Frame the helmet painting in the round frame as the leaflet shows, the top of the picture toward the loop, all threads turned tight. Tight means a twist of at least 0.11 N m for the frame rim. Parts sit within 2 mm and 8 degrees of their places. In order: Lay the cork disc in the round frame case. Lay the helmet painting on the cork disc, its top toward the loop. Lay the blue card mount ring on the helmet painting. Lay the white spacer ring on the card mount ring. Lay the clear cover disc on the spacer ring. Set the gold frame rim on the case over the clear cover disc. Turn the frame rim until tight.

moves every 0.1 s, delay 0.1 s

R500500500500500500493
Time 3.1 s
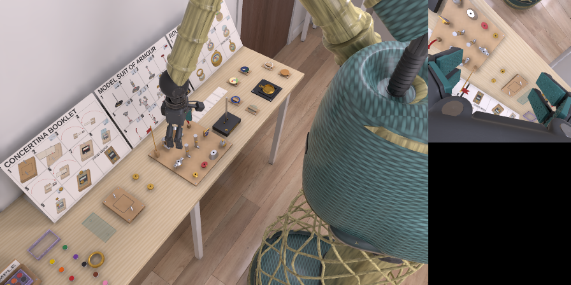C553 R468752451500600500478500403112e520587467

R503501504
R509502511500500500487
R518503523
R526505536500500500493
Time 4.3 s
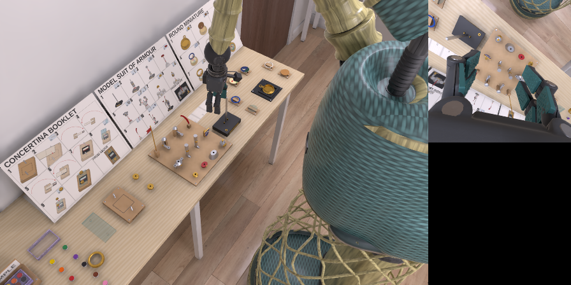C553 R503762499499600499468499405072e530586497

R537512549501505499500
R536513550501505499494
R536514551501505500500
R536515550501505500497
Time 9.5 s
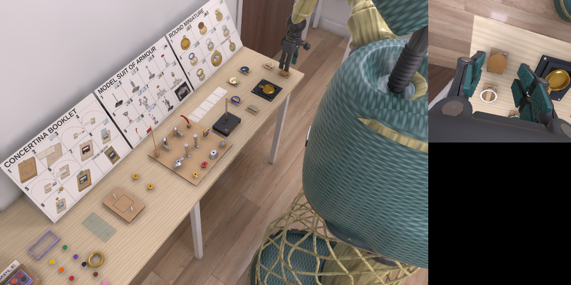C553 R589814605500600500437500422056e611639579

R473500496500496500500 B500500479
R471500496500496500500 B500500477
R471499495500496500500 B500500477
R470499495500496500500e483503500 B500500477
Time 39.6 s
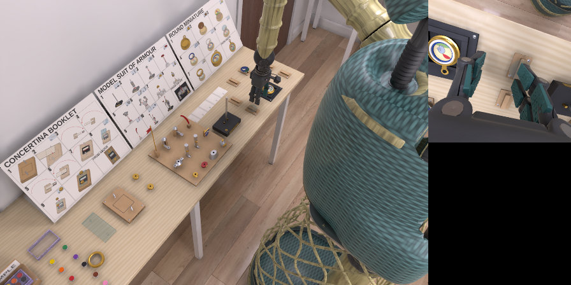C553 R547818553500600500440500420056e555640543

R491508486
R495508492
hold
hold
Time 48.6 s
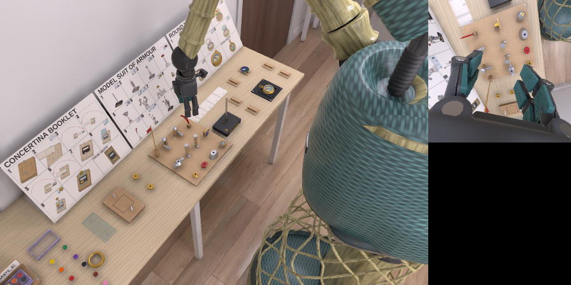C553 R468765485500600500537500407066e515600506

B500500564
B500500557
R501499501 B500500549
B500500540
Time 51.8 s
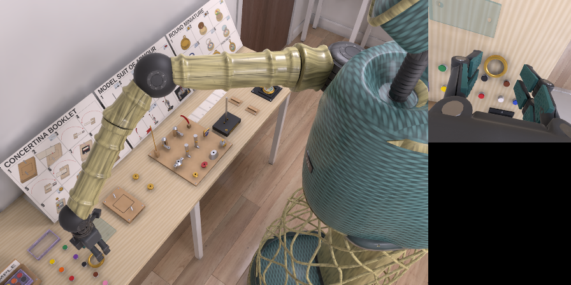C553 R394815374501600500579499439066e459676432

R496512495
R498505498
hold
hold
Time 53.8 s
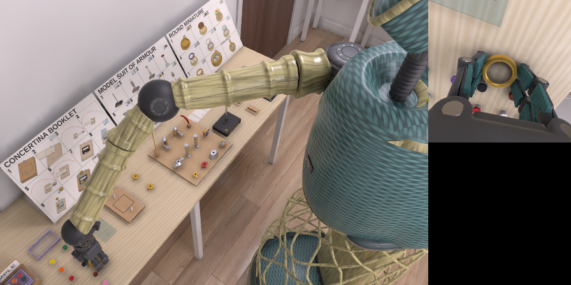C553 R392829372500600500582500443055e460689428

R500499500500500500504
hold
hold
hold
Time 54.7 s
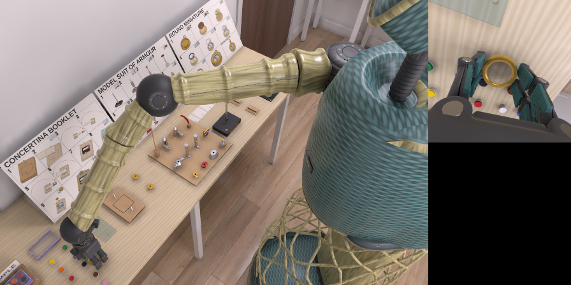C553 R392821373499600500582501443055e459681431

R513448518500498499500
R519448525500496499500
R524451532500492499500
R527456537500487499500
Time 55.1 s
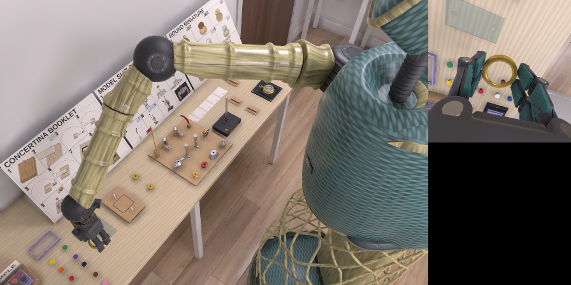C553 R400799383499600500585501448055e461655442

R530461541501482499500e510455546
R531465542501480499500e512461549
R533469544500478499500e515464549
R534473546501476498500e517469550
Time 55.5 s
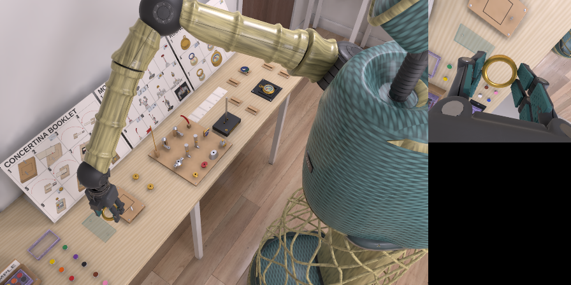C553 R413783401499600499597501475055e467636462

R535475547501475499500e519473552
R536478548501474499500
R536481549501474499500
R536483549501475499500
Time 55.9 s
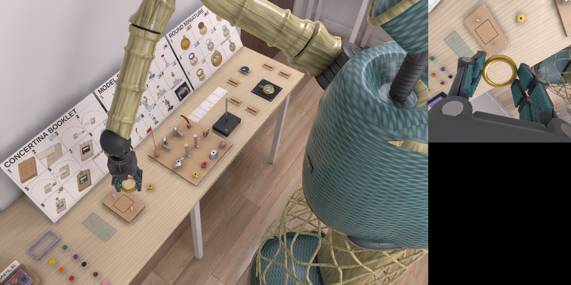C553 R429773421499600500599501514055e477624484

R537485549501476499500e528487555
R537487549501477499500
R534489546500479499500
R531491542501482499500
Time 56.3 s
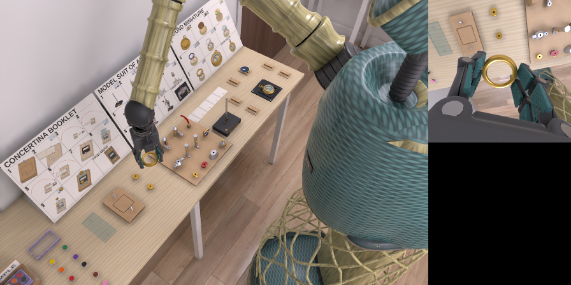C553 R445767442499600499589501546055e490619507

R524494532501486499500
R515496520501490499500
R508499510501494499500
R502500503
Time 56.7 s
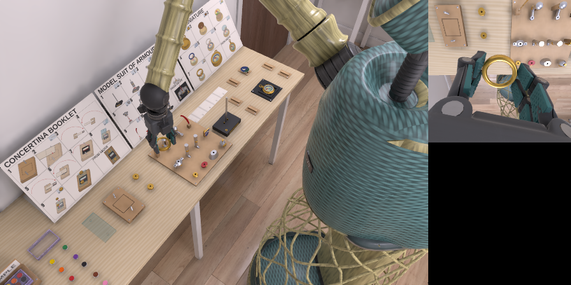C553 R452765452500600500580500560055e497617517

hold
hold
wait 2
R500500499
R500500498
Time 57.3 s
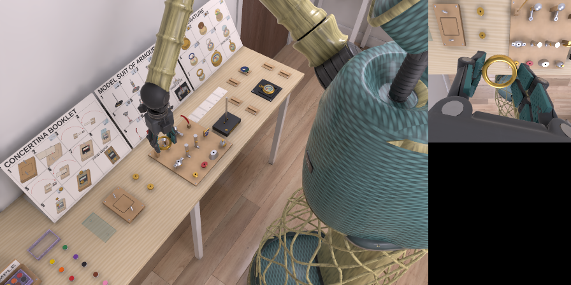C553 R452765452500600500580500560055e497617517

Re499503502
hold
hold
hold
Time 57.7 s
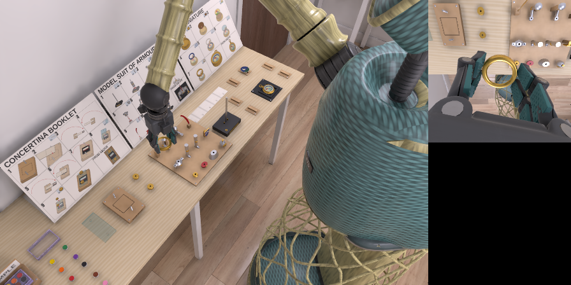C553 R452765452500600500580500560055e497618518

R500499500 B500500498
B500500491
B500500479
R501500501 B500500467
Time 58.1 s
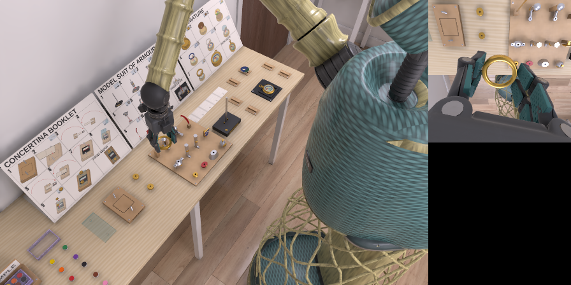C553 R453765454500600500581500558055e501618521

R502500502 B500500458
B500500449
R501499500 B500500440
R501499500 B500500433
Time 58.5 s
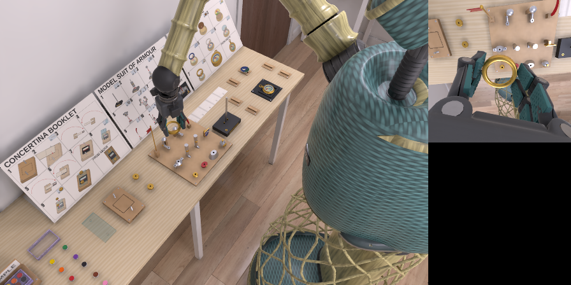C553 R463765476500600500589500546055e521618537

B500500428
B500500424
B500500422
B500500422
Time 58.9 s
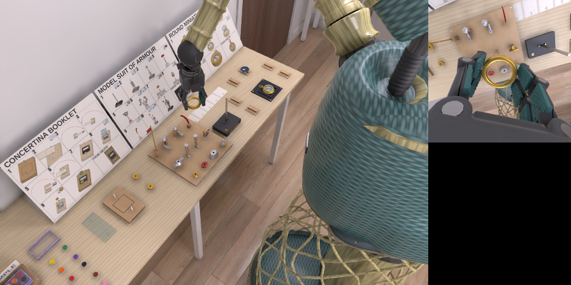C553 R484765507500600500597500526055e555618554

B500500424
B500500427
B500500430
B500500436
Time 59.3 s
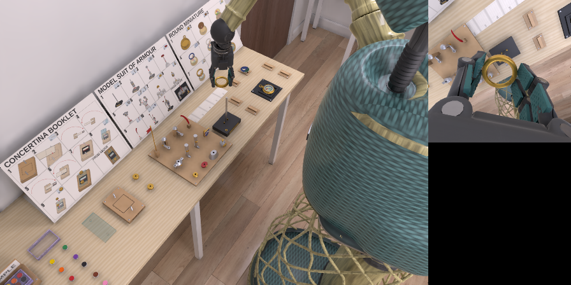C553 R512765533500600500600500503055e591618562

B500500444
B500500453
B500500462
R498500499 B500500473
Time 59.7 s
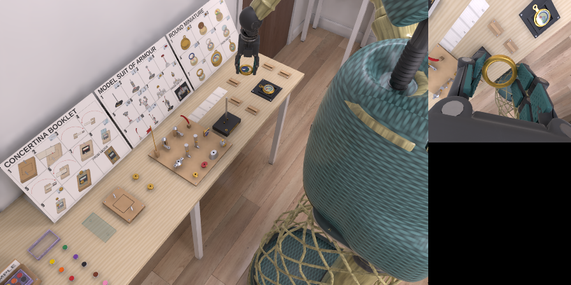C553 R535765547500600500599500487055e616618563

B500500484
R498500499
hold
hold
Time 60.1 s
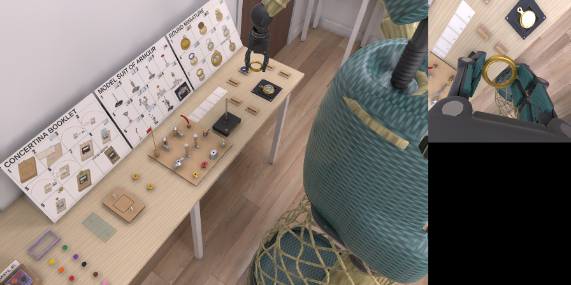C553 R541765550500600500598500483055e620618563

hold
hold
R505503505500492500500
R510507512500484500500
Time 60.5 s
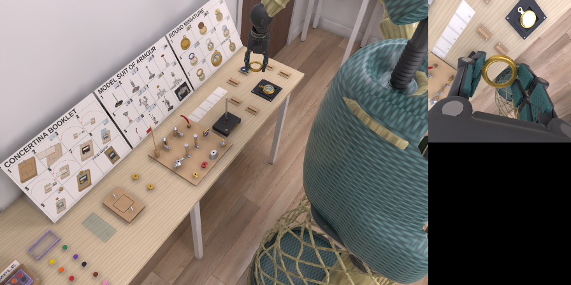C553 R541765550500600500599500484055e621618563

R517515521500479500500
R523523528501476500500e525523514
R526532531501473500500
R526539531500470500500
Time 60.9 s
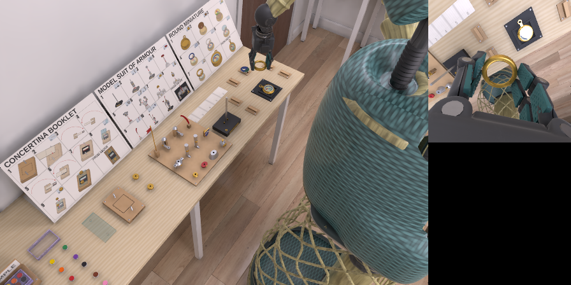C553 R549774560500600500598500518055e630628569

R522544528500469500500e512533515
R519548523501469500500e507535515
R516550519501469501500
R513550516501469501500
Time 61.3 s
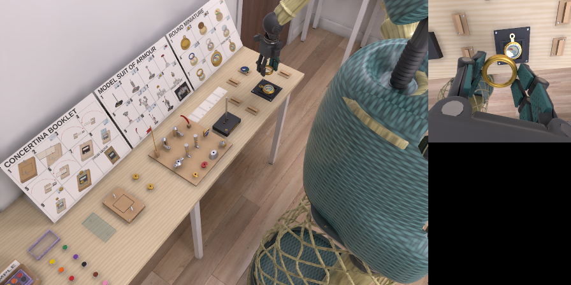C553 R559794572500600499579500561055e633644576

R509546511501471500500e490530509
R505540507501474500500
R503533504501477501500
R501526501500481501500
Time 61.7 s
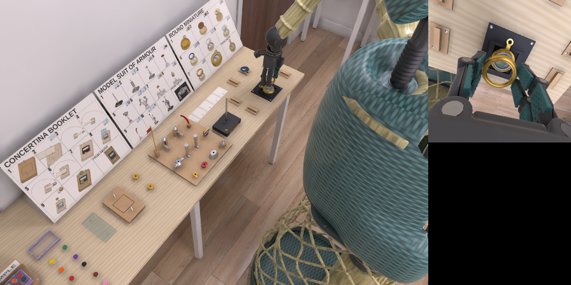C553 R563814577501600500547500588055e628656579

R500518500500489500500
R499512499e494508501
R499506499e499506501
hold
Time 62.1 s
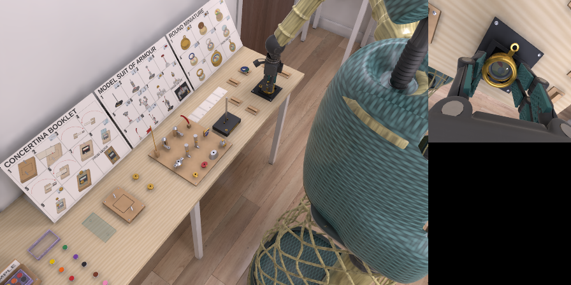C553 R564821577500600500534500594055e625660580

hold
hold
hold
hold
R501499500
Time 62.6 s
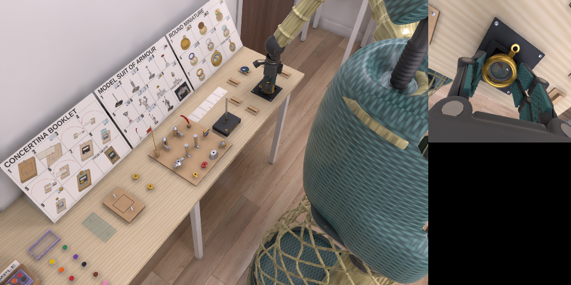C553 R563821577500600500535500594055e625660580

hold
hold
hold
R500501500
R502502501
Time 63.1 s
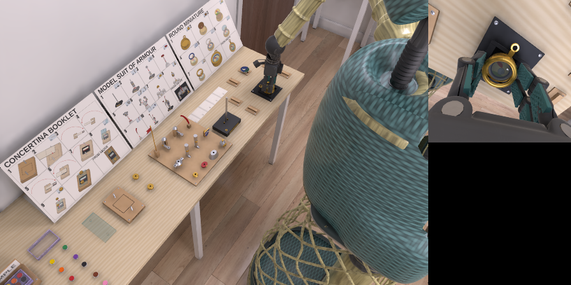C553 R564821577500600500535500594055e625660580

R502503501
R501504501
R500503500
R500502499
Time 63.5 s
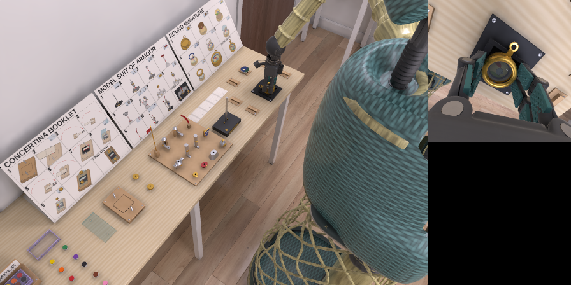C553 R564823578500600500535500594055e625661580

R500502499
R500502499
hold
R499501500
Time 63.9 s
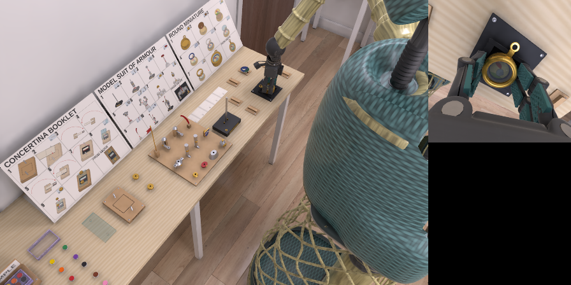C553 R565824578500600500535500594055e625662580

R500501500
R500501500
R500501499
hold
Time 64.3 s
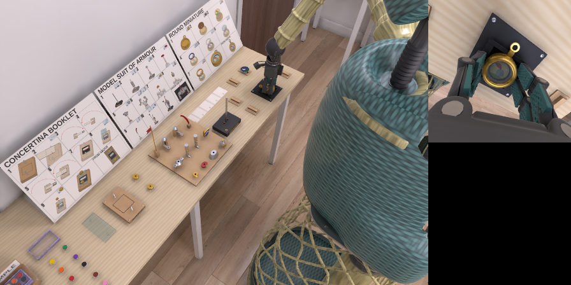C553 R564824578500600500535500594055e624662580

R500500500
hold
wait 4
R500500499500510500500
R500500499500523500500
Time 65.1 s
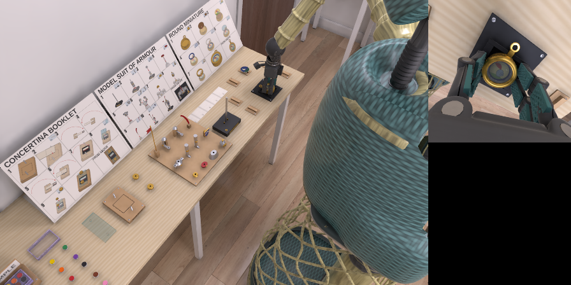C553 R565824578500600500540500592055e624662580

R500500499500536500500e502500500
R500500500500546501500e506504501
R500500500500551501500
R500500500500552500500e504503501
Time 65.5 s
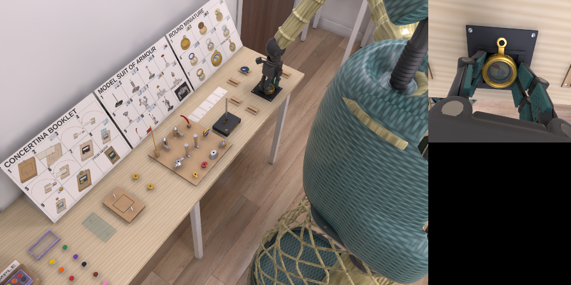C553 R565824578500600500587500549055e625662580

R500500500499551500500
R500500500499552500500
R500500500500552500500e501501500
R500500499500552500500e506504501
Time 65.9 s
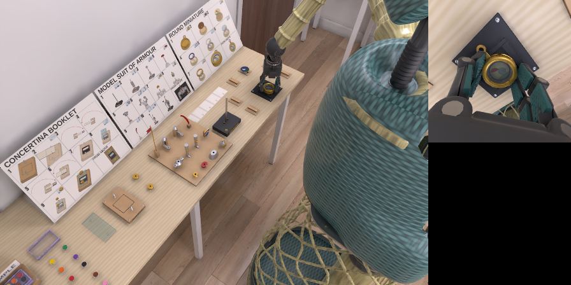C553 R565824578500600500596500472055e626663580

R500500500500551500500
R500500500500551500500e505504501
R500500500500551500500
R500500499500551501500
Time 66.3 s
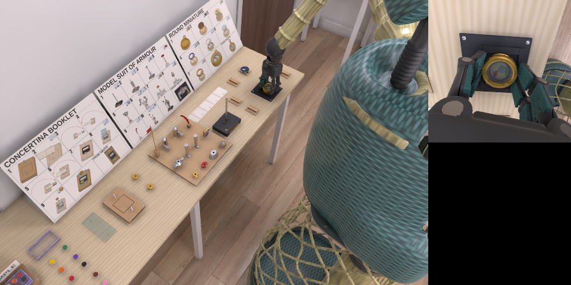C553 R565824578500600500549500413055e629665581

R500500500500552501500e506504501
R500500500499551500500
R500500500499552500500
R500500500500552500500e504503500
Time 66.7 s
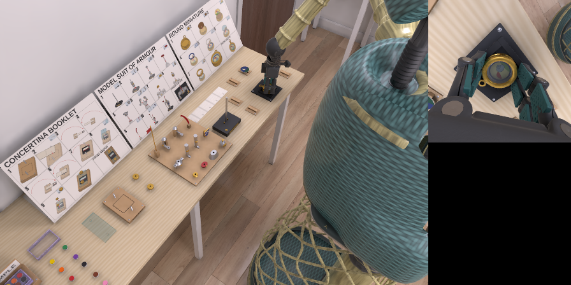C553 R565824578500600500472500404055e630666581

R500500499500551500500
R500500499499551501500e508505501
R500500500499551501500e507505501
R500500500500552500500e507506501
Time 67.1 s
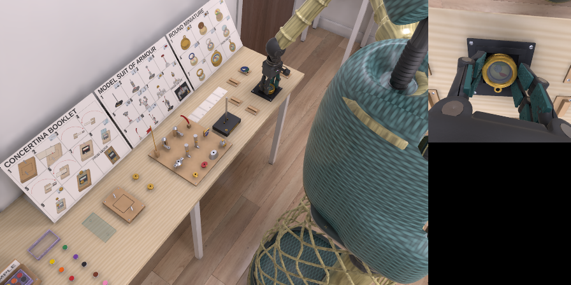C553 R565824578500600500413500452055e633667581

R500500500500551500500
R500500500499551500500e507505501
R500500500499552501500
R500500499500552501500e506506500
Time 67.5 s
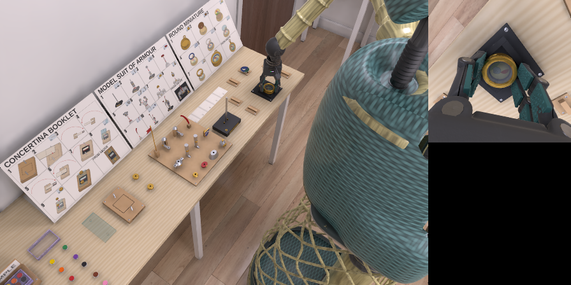C553 R565825578500600500404500528055e635669581

R500500499500551500500
R499500500500549500500e508507501
R499500500500541501500
R500500499500530501500
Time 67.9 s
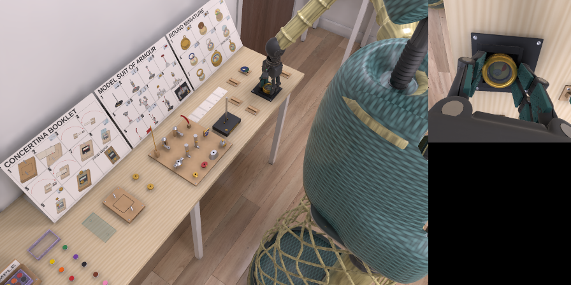C553 R565825578500600500445500584055e638672582

R500500499500516500500
hold
hold
R500500500500500500510
